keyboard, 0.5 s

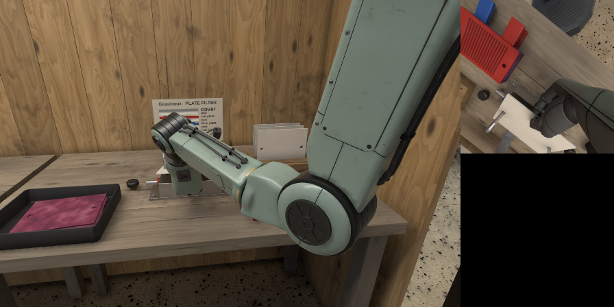R -114 342 703, -10 29 95, 10 95 -28, 0, tips 19 46 148, 27 65 149, 6 64 149, -16 63 144. Base. Camera 1261, 0 37 93, 100 0 0

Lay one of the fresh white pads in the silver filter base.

> d1 f3 s2 k2 j1 z8 thumb -1 -10 2 index 0 9 1 middle 0 7 1 ring 0 6 0
